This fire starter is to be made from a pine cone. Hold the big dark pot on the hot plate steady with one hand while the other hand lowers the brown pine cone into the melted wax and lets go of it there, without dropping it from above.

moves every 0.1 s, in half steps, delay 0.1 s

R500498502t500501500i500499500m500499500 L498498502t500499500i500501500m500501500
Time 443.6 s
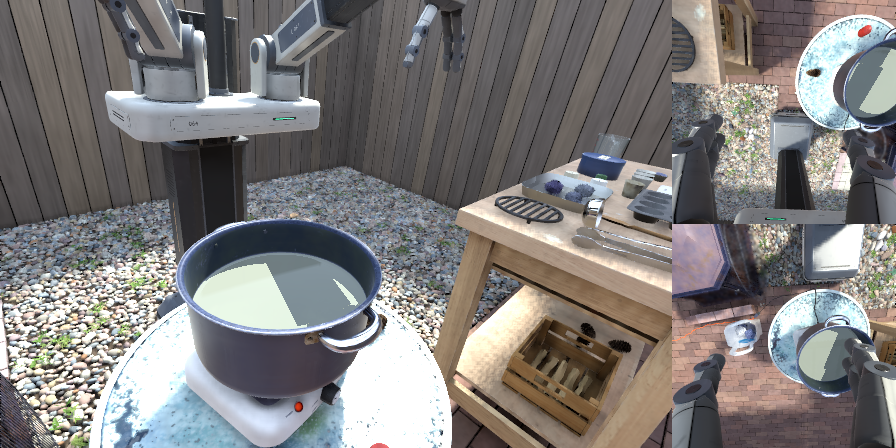C526 R421504367500600500574500567126t500425646i512574647m488574647e418453389 L550498432500600500426500433126t500575645i512426647m488426647e536448451

R502502506t500505500i500495500m500495500 L498506500498504500500t500491500i500509500m500509500
R506510510 L498520496498508498500t500488500i500512500m500512500
R515520515498500498500t500504500i500496500m500496500 L496540490496516496500t500489500i500511500m500511500
R521530519t500504500i500497500m500497500 L491560484494524496500t500491500i500511500m500511500
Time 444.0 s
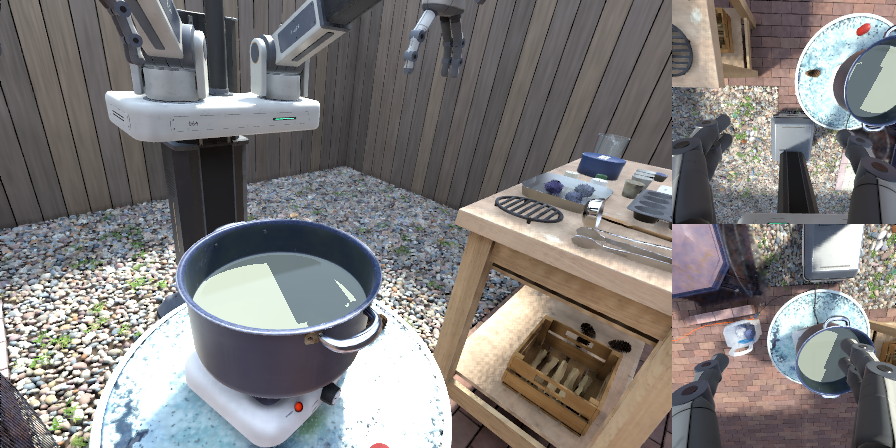C526 R422506368500600500574500567122t500430646i512569647m488569647e418455389 L550502431501600499423500436113t500566646i512436647m488436647e535450451

R527540525498500498500t500504501i500497501m500497501 L489574480492528496500t500493500i500511500m500511500
R533550529496500498500t500513503i500490502m500490502 L489582478490532494500t500494500i500511500m500511500
R537556533496500496500t500502500i500498500m500498500 L489586478490534494500t500494500i500511500m500511500
R535558535498500496500t500510501i500492501m500492501 L489586478490534494500t500494500i500511500m500511500
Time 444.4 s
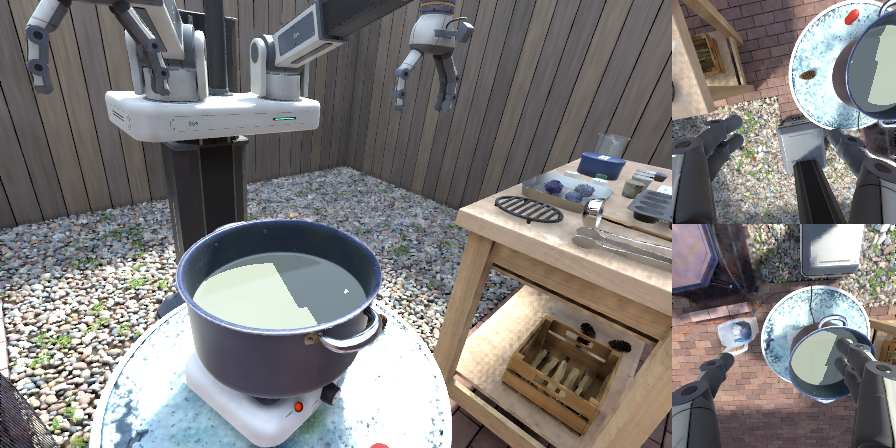C526 R429516373501600498574500567108t500438648i512563648m488563648e422463396 L548519426503600493411500455092t500557646i512448647m488448647e532464451

R537558535498500496500t500494499i500504499m500504499 L489586476490534494500t500493500i500504500m500504500
R537558533496500496500t500494498 L489586476490534494500t500492500i500505500m500505500
R537556533t500493498i500505498m500505498 L489586478490532494500t500491500
R537556533498500496500 L489586478490532494500t500499500i500504500m500504500
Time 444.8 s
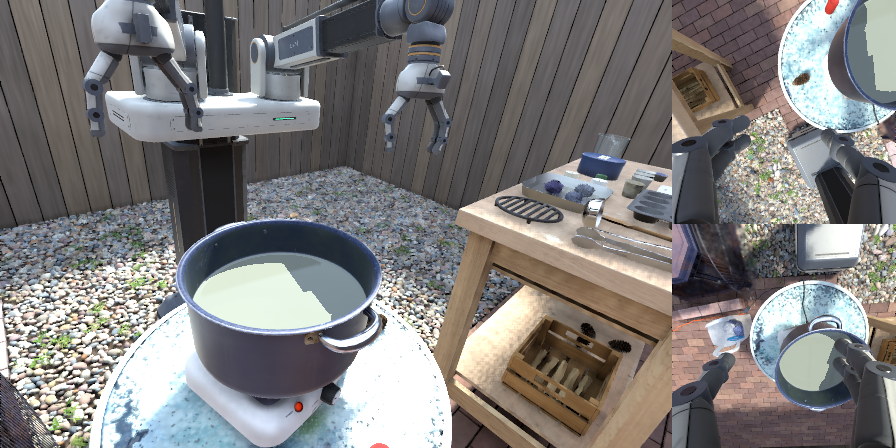C526 R438529379504600496574500567113t500435646i512564648m488564648e427474404 L545539420504599485402501480076t500549646i512456647m488456647e529481451

R537558533496500496500 L489586476490534494500t500489499i500513499m500513499
R537558535496500496500i500501500m500501500 L489586476490534494500t500498500i500501500m500501500
R537556535 L491586478490534494500t500501500i500499500m500499500
R537556533498500496500 L491586476490532494500t500502500i500494500m500494500
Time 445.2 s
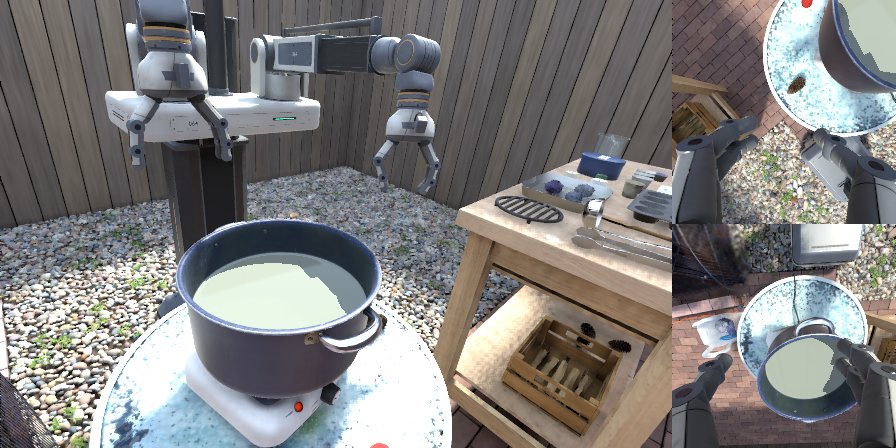C526 R446543386506600493574500567116t500433646i512566646m488566646e432486412 L543559415503597477400504505062t500542646i512463647m488463647e527498450

R537558533496500496500 L491586476490532494500i500497500m500497500
R535556533496500496500 L489584476490534494500
R533550531 L489584478490534494500
R529542527498500498500 L491586476490532494500
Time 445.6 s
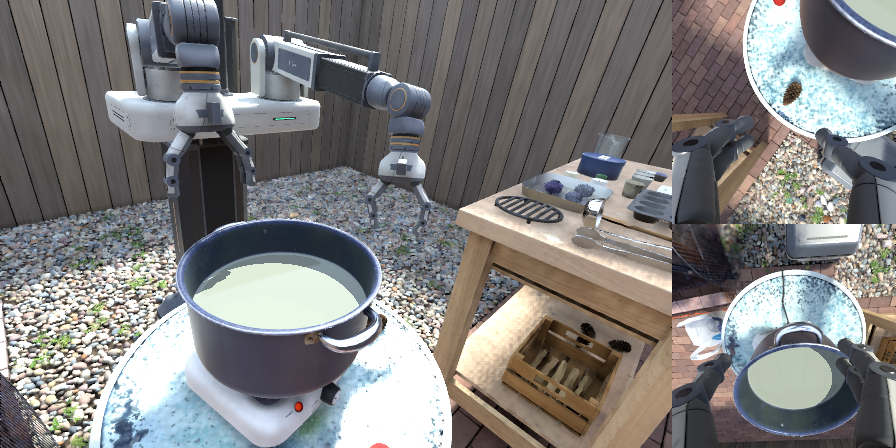C526 R455556393508599491574500567116t500433645i512566647m488566647e437496420 L541578409500595469405510530068t500544646i512458647m488458647e527516449

R521532519498500498500 L491586476490532494500
R515522513498500498500 L491586476492534494500
R508512510 L491582478492532494500
L491578478492530496500
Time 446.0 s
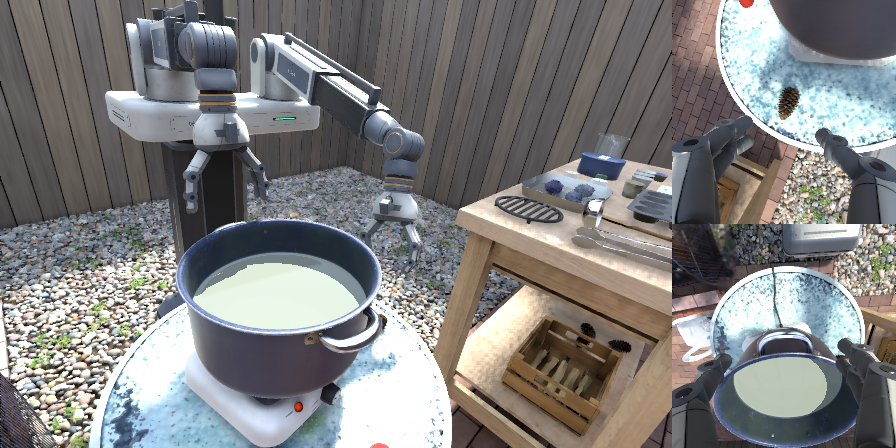C526 R459563396509599490574500567116t500433645i512566647m488566647e441503424 L539598403495593464416516552068t500544646i512458647m488458647e528533447

R498498502 L493562484492524496500
L496544488494518496500
L496522494496510498500
L498506500498504500500
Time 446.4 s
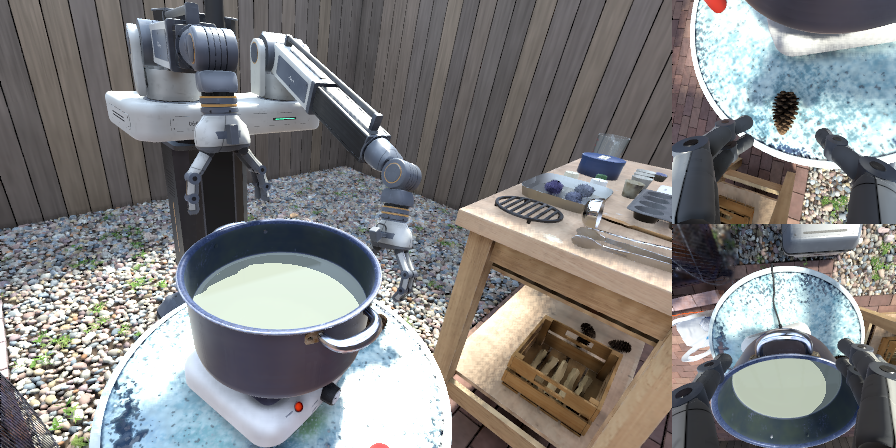C526 R459563396509599490574500567116t500433645i512566647m488566647e441503424 L538611399491591460426521564068t500544646i512458647m488458647e530546444

L500498502
hold
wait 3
R500496502 L498494502
hold
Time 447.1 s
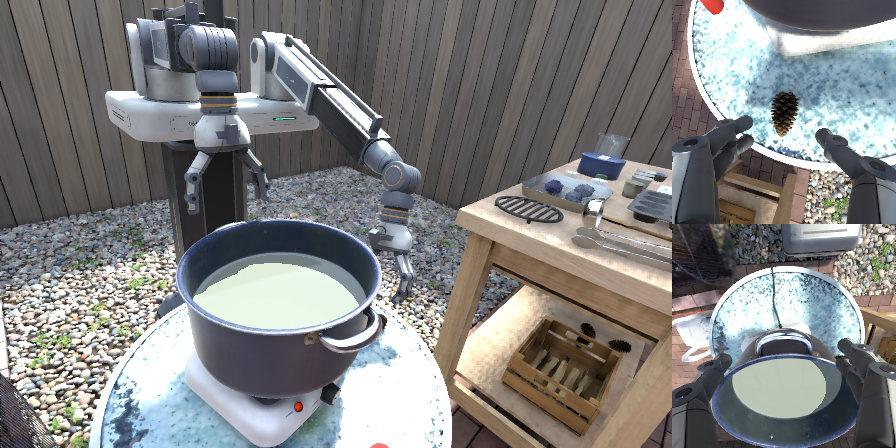C526 R459563396509599490574500567116t500433645i512566647m488566647e441503424 L538611399491591460427521565068t500544646i512458647m488458647e530548444

R498496504
L500496502
hold
Lt500499500i500501500m500501500
